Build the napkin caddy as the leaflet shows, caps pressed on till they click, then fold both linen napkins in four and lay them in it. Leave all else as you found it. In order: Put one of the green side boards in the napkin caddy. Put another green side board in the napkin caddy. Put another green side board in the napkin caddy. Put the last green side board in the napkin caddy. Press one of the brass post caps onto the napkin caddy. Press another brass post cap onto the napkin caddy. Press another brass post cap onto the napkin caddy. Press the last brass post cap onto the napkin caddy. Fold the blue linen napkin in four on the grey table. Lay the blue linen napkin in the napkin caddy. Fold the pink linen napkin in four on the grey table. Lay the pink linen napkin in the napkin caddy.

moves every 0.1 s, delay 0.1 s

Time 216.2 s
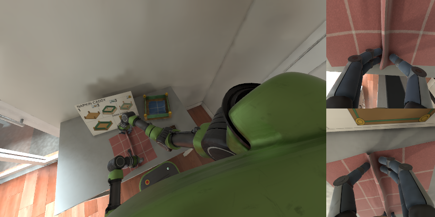C557 R424727336501600501592499539019t500467645i512503646m488505646e508646296 L451727274499600500592501539017t500529645i512495646m488495646e454651186

Rt500504499i500498499m500498499 Li500504500m500504500
Rt500511498i500495497m500495497 Li500499500m500499500
Rt500517496i500491495m500491495 Lt500493499i500504498m500503498
Rt500516496i500491495m500491495 Lt500487497i500508496m500507496
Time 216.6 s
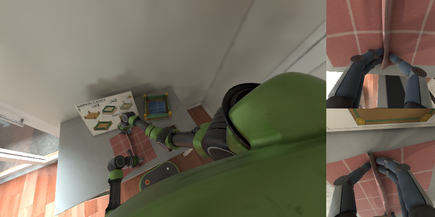C557 R424727336501600501592499539009t500473644i512498645m488499645e508646295 L451727274499600500592501539014t500529645i512498646m488498646e454651186

Rt500511497i500492497m500492497 Lt500483495i500511495m500510495
Rt500508498m500494498 Lt500487496m500509496
Ri500494498m500494498 Li500507497m500507498
R501499499m500494498 L501499499t500492498
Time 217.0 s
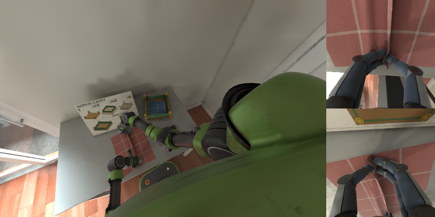C557 R425727336502600501592498539000t500481643i512494643m488494643e508646295 L451727274498600499592502539000t500518642i512505643m488505643e454651185

R501498499t500509497 L501497499m500506498
R501495500m500494497 L501494499t500491497i500507497
R500491501 L501491498t500491497m500507497
R500488502 L502489498
R500486502 L502487497t500490497
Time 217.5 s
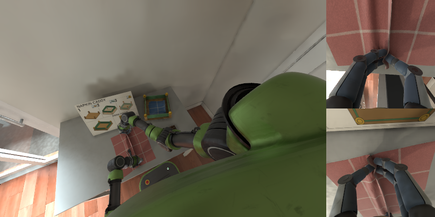C557 R425726336502600501592498539000t500481643i512494644m488494644e508646295 L451726274498600499592502539000t500518643i512505644m488505643e455651185

R500484502 L502485497
R500484502 L502485497
R500487501 L502488498
R499492501
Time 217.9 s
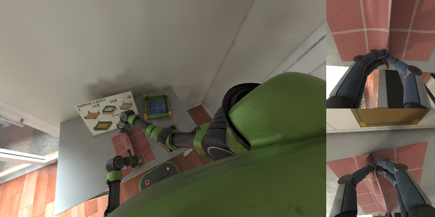C557 R425722336502600501592498539000t500481643i512494644m488494644e509646294 L451721273498600500592502539000t500518643i512505644m488506644e455650183

hold
hold
hold
R501493498 L500495501
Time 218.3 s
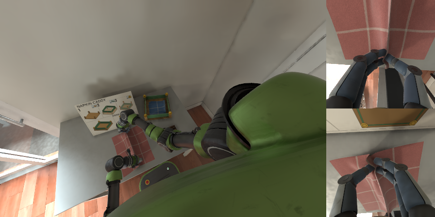C557 R425720336502600501592498539000t500481643i512494644m488494644e509646294 L452719273498600500592502539000t500518643i512505644m488506644e455650183

R502487496 L499490503
R502483496 L499485503
R502481497 L500482502
R501473498 L500473501
